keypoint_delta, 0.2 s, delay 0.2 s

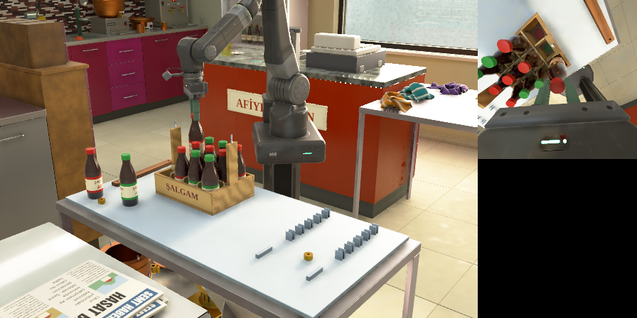R -157 467 1723, 1 100 1, -31 0 95, 27. Base. Camera 724, -1 34 94, 100 2 0

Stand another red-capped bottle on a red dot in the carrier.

R500545500490500525508500473 B500500500
